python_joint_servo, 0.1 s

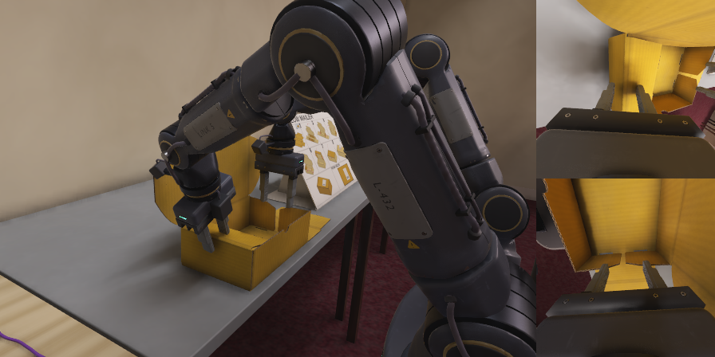R joints -20 34 -7 84 -17 68 -69, 508 -126 92, 1 0 -100, 100 2 1, 61. L joints 5 27 13 94 -2 53 7, 499 122 87, 9 -42 -90, -3 -91 42, 39. Torso joints 373. Base. Camera 93 635 396, 48 -83 -28, -86 -51 5
right.servo_j([-0.356, 0.591, -0.116, 1.469, -0.293, 1.184, -1.208])
right.gripper.move(0.061)
left.servo_j([0.087, 0.479, 0.235, 1.643, -0.040, 0.932, 0.116])
left.gripper.move(0.039)
torso.move(0.373)
base.move(0.000, 0.000, 0.000)

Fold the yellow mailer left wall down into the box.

right.servo_j([-0.351, 0.604, -0.119, 1.476, -0.294, 1.173, -1.208])
right.gripper.move(0.063)
left.servo_j([-0.105, 0.453, 0.144, 1.695, -0.254, 0.869, 0.337])
left.gripper.move(0.035)
